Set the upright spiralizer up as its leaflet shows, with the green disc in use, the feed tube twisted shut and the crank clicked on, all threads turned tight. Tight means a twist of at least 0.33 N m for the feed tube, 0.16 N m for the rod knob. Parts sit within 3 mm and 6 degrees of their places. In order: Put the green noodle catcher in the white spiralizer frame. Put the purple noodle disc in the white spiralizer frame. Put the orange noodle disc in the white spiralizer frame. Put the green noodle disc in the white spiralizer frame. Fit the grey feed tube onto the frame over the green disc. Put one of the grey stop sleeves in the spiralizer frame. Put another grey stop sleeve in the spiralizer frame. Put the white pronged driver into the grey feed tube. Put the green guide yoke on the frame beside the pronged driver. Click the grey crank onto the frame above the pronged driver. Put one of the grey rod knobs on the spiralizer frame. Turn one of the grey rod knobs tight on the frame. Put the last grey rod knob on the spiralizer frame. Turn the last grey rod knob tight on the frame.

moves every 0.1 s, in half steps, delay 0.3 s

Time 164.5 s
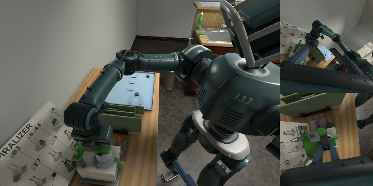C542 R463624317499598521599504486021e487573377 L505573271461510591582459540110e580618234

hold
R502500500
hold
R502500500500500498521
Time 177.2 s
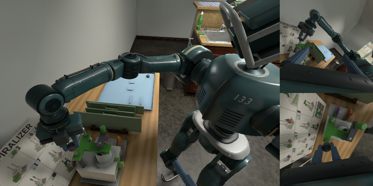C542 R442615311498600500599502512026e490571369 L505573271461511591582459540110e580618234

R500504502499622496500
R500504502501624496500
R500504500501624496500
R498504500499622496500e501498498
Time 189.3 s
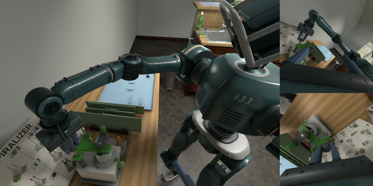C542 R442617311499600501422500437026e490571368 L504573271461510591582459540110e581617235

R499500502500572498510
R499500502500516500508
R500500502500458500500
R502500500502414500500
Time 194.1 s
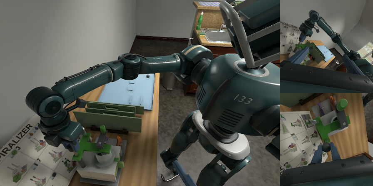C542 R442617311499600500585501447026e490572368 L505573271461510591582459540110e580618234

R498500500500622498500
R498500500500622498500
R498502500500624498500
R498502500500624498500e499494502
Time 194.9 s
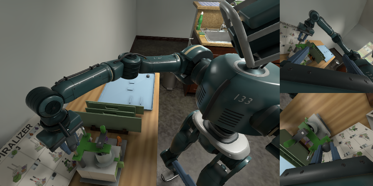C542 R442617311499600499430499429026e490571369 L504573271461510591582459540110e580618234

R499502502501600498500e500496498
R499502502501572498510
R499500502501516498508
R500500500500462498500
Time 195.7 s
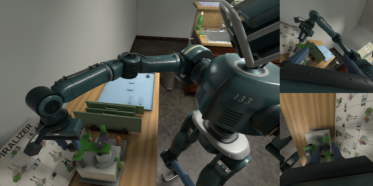C542 R442617311500600499401499487034e490571369 L504573271461510591582459540110e580618234

R500498500499382502500
R500500500499382502500
R500500500500382502500
R500500502500382502500e501498498
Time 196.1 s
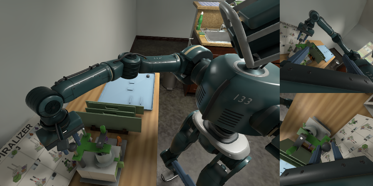C542 R442617311499600499445499416034e490571369 L504573271461511591582459540110e580618234

R500500500500382500500
R498500500498382500500
R500500500499382502500
R500500500499382502500e500496502
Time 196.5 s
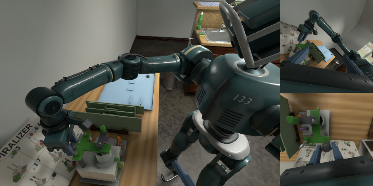C542 R442617311500600500528500404034e490572368 L504573271461510591582459540110e580618234

R500500500499382502500
R500500500499382502500
R500500500499382502500
R500500500499382502500
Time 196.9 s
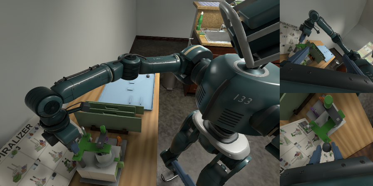C542 R442617311500600500595500470034e490572368 L504573271461510591582459540110e580618234

R500500500500382502500e502498500
R500500500500382502500
R500500498499382502500
R500502500499382502500
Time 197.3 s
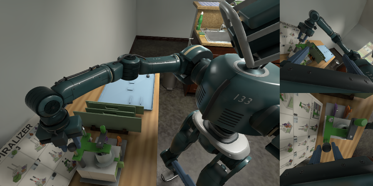C542 R442617311500600500590500544034e490572368 L504573271461510591582459540110e580618234

R498500500499382502500e501498504
R500500500499386502500
R500498500499404502500
R500500500500432502486
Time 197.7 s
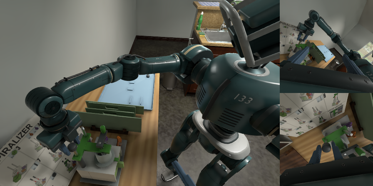C542 R442617311499600500525500597034e490573368 L504573271461511591582459540110e580618234

R500500500500484500500
R500500500500538498500
R500500502500580498500e498494500
R500500502501602498500
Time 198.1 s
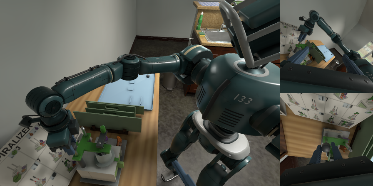C542 R442617311499600500482500598026e490573368 L504573271461510591582459540110e580618234

R500500502501610498500
R500500500501612498490
R500500500501612498500
R500500500501612498500e503492497
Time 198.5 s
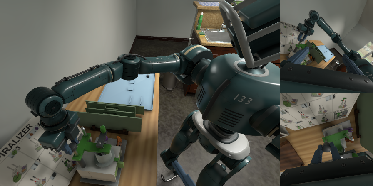C542 R442617311499600500544501590026e490572369 L504573271461510591582459540110e580618234

R500500500501612498500
R500500500501612496500
R500500500501614496500
R498500500501614496500
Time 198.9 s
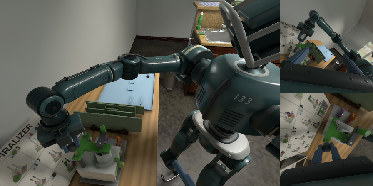C542 R442617311499600500596501529026e490572369 L504573271461511591582459540110e580618234

R498500500501612496500
R498500500500612498500e500492498
R498500499500612498500
R498500500500614498500
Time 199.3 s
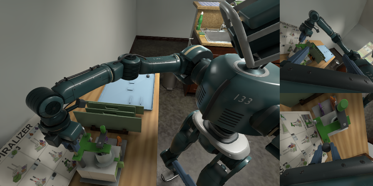C542 R442617311499600500586501449026e490572368 L505573271461510591582459540110e580618234

R498500500500614498500
R498500500500612498500
R496500501500612498500
R496500501500612498500e500494500
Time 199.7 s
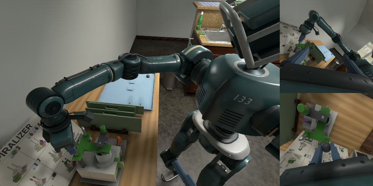C542 R443617311499600500521500402026e490572368 L504573271461510591582459540110e580618234

R496500501500602498500
R496500501500590498500
R499500502500576498500
R500500500500566498500
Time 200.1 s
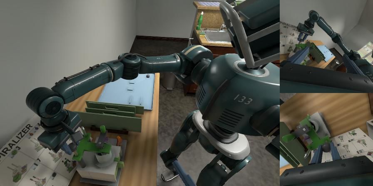C542 R442617311499600499446499416026e490571369 L504573271461510591582459540110e580618234

R500500500500554500500
R500500500500546500500
R498500500500530500500
hold
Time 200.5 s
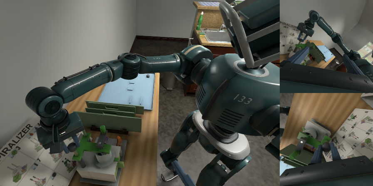C542 R442617311500600499414499450026e490572369 L504573271461510591582459540110e580618234

hold
hold
hold
R500500500500504500519
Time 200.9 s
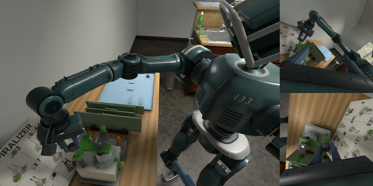C542 R442617311500600499408499461025e490572369 L504573271461510591582459540110e580618234

hold
hold
hold
hold
hold
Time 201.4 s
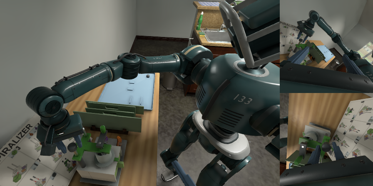C542 R442617311500600499407499462044e490572369 L504573271461511591582459540110e580618234

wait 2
R500480502500498500500
R502460508500494500500
R511448536500482500500e488468546
R522454573500468500500e474466597
R529474602500458502500e473480634
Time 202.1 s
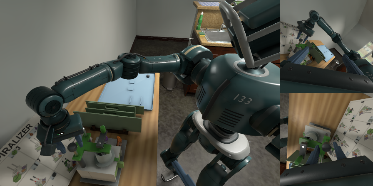C542 R442614311500600499408499461044e490570369 L504573271461511591582459540110e580618234

R533496613500452502500e481498642
R537508621500448500500e491510642
R539510626502446500500e505514639
R539514628502446500500e518518634
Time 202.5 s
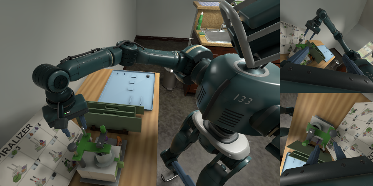C542 R448607330499600499423498437044e485566394 L504573271461511591582459540110e580618234

R541516628500446500500e529522629
R544524625502446500500e541526626
R546530623502446500500
R547538620501446498500
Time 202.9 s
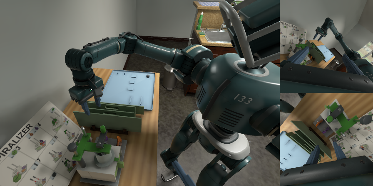C542 R455610353499600499449499414044e488569423 L504574271461510591582459540110e580618234

R547542618501446498500
R549546618502446500500
R550546615502444500500
R550546615502446500500
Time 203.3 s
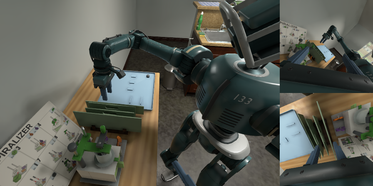C542 R465616379499600499486499401044e500576447 L504573271461510591582459540110e580618234

R548546616502446500500
R548546614502446500500
R550544613502446500500e621532551
R550544613500446500500
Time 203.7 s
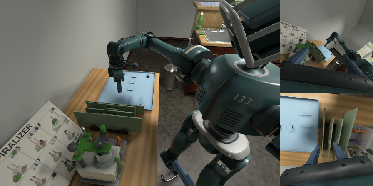C542 R476626403499600499525500403044e522584466 L504573271461510591582459540110e580618234

R548544612500446500500
R548544614502446501500
R548544614502446501500e614514505
R548544614502446500500e604514498
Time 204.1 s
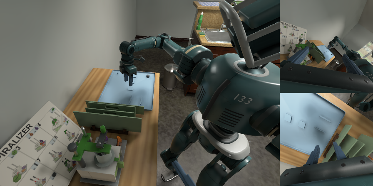C542 R487636428500600499561499421044e548590475 L504573271461510591582459540110e580618234

R546544612502446500500e593508492
R546544612502446501500e579504487
R546544614502446501500e569502486
R546544614500446502500
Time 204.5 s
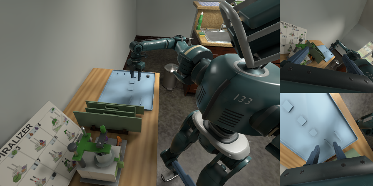C542 R497645452500600499587500450044e571593475 L504573271461510591582459540110e580618234

R546544614500446502500
R547540608502448501500
R545536600502452501500e521502493
R541530585502458500500e515506494
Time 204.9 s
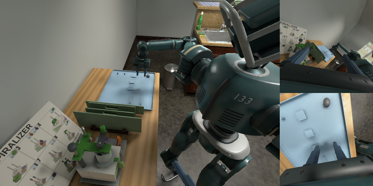C542 R508655476500600499599500487044e583593472 L504573271461510591582459540110e580618234

R535522570502466501500e509508496
R526514549502476501500e509506496
R520510532502484500500
R510504516
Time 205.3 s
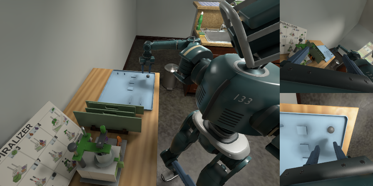C542 R518662496500600499598500520044e587594471 L504573271461511591582459540110e580618234

R504500507500498500500
hold
hold
hold
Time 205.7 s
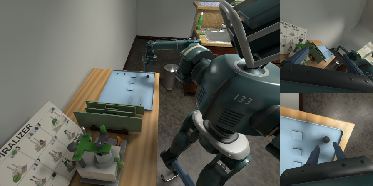C542 R522664502500600500595500530044e588594471 L504573271461511591582459540110e580618234

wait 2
R498520499
R498540499
R496552501
R498554500e483500506
R500544500e487494505
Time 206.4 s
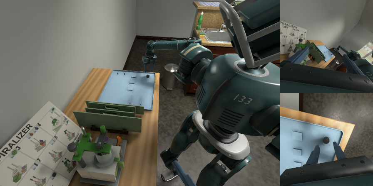C542 R522667502500600499595500530044e587595471 L504573271461510591582459540110e580618234

R500530500
R500516500
hold
hold
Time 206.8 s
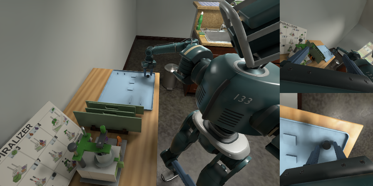C542 R522677502500600500595500530044e584596472 L504573271461510591582459540110e580618234

R500500500502500500460
R500500500502500500460
R500500500500500500460
R500500500500500500466
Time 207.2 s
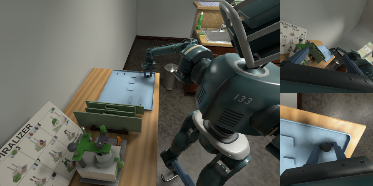C542 R521678502500600500595500530043e584596472 L504573271461510591582459540110e580618234

hold
hold
hold
hold
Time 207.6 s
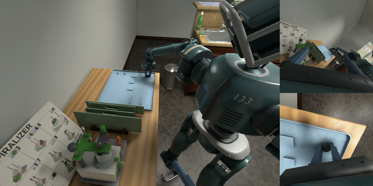C542 R521678502500600500595500530026e584596472 L504573271461511591582459540110e580618234

R500480500
R499458496
R492438475500494500500
R482432449500486500500
R466440418500478500500
R456452395498472500500e491482504
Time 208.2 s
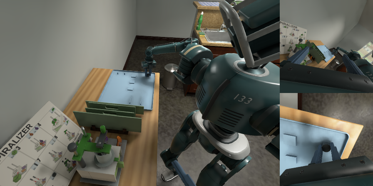C542 R521670501500600501595500531025e586592471 L504573271461511591582459540110e580618234

R452460386498468499500e477494508
R452462384500468498500e468492512
R452460384500468500500e454494513
R453460384500468500500
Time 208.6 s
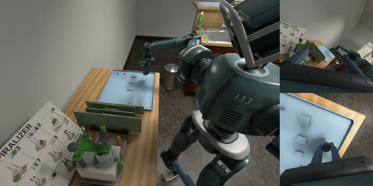C542 R512659480500600500587500549025e584588472 L504573271461510591582459540110e580618234

R452460384498468500500
R452462384498468500500e416500512
R452460386500468500500e405502508
R452460386500468500500e396502502
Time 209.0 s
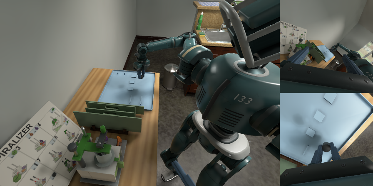C542 R502651459500600501575500566025e573586475 L504573271461510591582459540110e580618234

R452460386500468498500e381498494
R452460386500468500500e376498482
R452462386498468500500
R450460387498468500500
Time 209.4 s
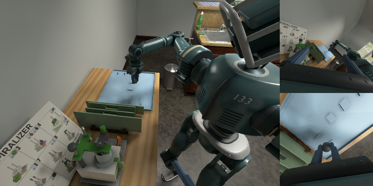C542 R490641431500600501555500583025e550586475 L504573271461511591582459540110e580618234

R450460387500468500500
R452460384500468500500
R452460384500470500500
R452460384498470500500
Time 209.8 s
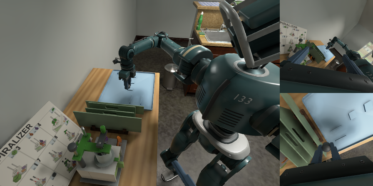C542 R480634410500600500537500593025e523584467 L504573271461511591582459540110e580618234

R450458385498468500500e410478407
R450460387500468500500e421472402
R450460387500468502500
R452460384499468502500
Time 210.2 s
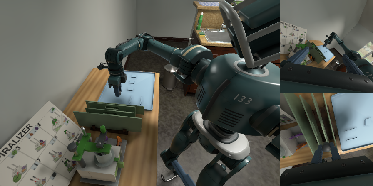C542 R468624382500600500512500599025e501581448 L504573271461511591582459540110e580618234

R452460384498468500500
R450460385498468500500
R451462388499470502500
R455466398499472502500e486472384
